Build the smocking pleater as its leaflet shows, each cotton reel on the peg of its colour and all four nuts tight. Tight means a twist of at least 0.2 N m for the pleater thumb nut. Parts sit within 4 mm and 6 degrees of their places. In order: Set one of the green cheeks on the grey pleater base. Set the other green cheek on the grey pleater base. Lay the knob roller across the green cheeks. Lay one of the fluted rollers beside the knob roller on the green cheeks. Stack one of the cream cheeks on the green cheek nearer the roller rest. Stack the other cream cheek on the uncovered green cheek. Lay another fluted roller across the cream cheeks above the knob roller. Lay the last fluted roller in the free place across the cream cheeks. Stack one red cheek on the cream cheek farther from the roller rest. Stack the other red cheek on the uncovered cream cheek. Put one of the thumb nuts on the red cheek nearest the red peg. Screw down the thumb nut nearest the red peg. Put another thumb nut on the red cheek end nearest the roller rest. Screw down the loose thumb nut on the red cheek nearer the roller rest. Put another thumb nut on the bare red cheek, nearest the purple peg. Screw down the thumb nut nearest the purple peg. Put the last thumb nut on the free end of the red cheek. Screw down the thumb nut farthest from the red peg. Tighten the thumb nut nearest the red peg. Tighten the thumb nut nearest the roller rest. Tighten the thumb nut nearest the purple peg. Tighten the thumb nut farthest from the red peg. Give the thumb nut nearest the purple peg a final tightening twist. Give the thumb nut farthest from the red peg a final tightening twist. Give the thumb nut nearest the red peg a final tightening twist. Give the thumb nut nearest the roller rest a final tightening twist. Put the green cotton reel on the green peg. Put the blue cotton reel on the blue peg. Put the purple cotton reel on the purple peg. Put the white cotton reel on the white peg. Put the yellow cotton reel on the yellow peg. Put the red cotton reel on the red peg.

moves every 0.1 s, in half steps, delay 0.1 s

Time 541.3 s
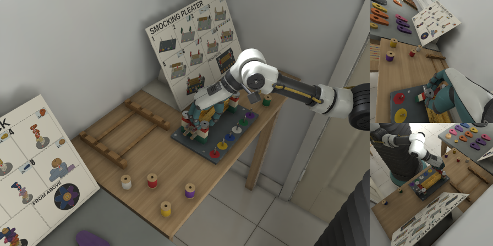C545 R520672421495600499402495482025t513526624i524567625m507567625r490543556l478542551e621636404

Rt502495500i500503500m500503500r500499504l500499504
Rt501499500r500497504l500499503
Rt500501500r500497504l501499506
Rt500502500r500499504
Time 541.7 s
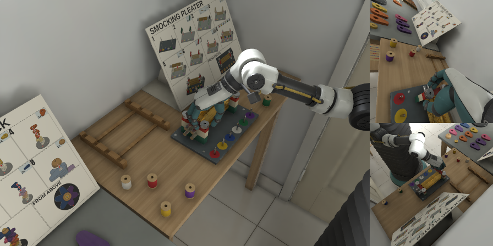C545 R520672421495600499402495482036t515521624i524572625m507572625r490541561l478540555e621636404

Rr500501503
R501496499r500500502
Rr500500502
R501494499
R501480499
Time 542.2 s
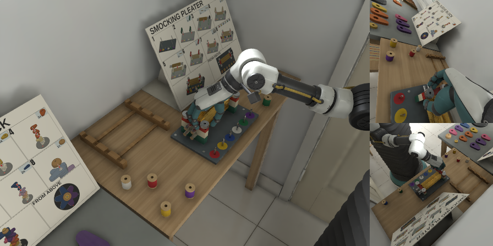C545 R520672421495600499402495482034t515522624i524571625m507572625r490540566l479539559e621636404

R500464500
R486452508500494500500
R470450521500484497500i500501500
R450464538503476494500t500504500i500499500m500498500r500500499
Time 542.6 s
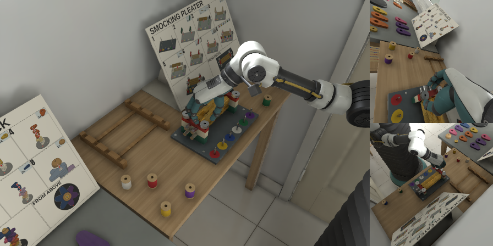C545 R518666422495600499402495480034t515522624i524571625m507571625r490540566l479539559e620635405

R440486545501470493500t500499500i500501500m499500500r499500500
R447504538503474494500t500504500i500498500m500498500r500500499
R464510524500482497500t500499500i500499500m500501500r500500501
R484514510501490499500t500499500
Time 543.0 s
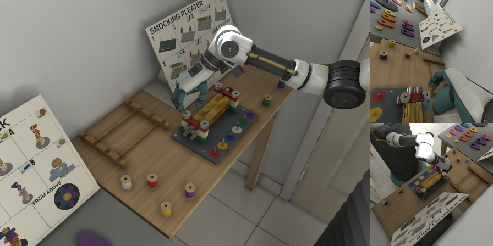C545 R508664430500600500407499463031t515525624i524571625m506570625r490540566l479539559e604624411

R496510504m500501500
hold
hold
hold
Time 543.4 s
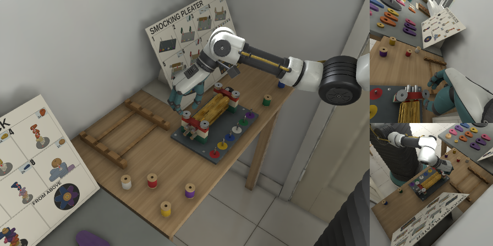C545 R507666431500600500408500460033t515523624i524570625m506571625r490540566l479539559e600621411

hold
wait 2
R501510499497500506500
R503522500496500510500
R504528501
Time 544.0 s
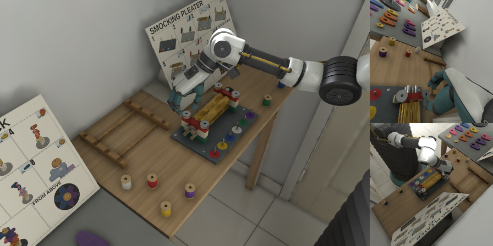C545 R506668431498600499408497460033t515523624i524570625m506571625r490540566l479539559e600622411

R503520500499500504500
R500510497
R500502497
hold
